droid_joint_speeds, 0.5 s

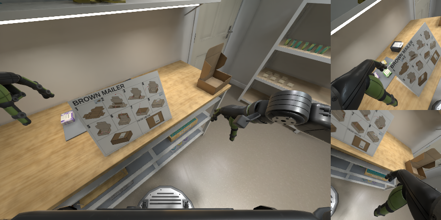R joints 61 77 -52 141 71 -77 43, 351 -236 1036, -7 -3 -100, 94 34 -8, 91, tips 15 -6 124, 24 100 126, 6 99 125, -10 40 66, -21 40 59. L joints 90 100 -50 128 98 -87 44, 323 377 1192, 2 -17 -98, -99 -17 1, 92, tips 15 6 125, 24 -100 126, 6 -100 125, -10 -40 66, -21 -39 59. Torso joints 456. Base. Head 0 48. Camera 99 2 1424, 67 0 -74, 0 -100 0

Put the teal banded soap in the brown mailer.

[0.00, 0.01, 0.00, 0.00, 0.00, 0.01, -0.01, 0.06, 0.000, 0.000, 0.000, 0.000, 0.000, 0.000, 0.000, 0.000, 0.000, 0.000, 0.000, 0.000, 0.000, 0.000, 0.000, 0.00, 0.00, 0.00, 0.00, 0.00, 0.00, 0.01, 0.05, 0.000, 0.000, 0.000, 0.000, 0.000, 0.000, 0.000, 0.000, 0.000, 0.000, 0.000, 0.000, 0.000, 0.000, 0.000, 0.000, -0.057, 0.182, -0.158, 0.00, 0.00]
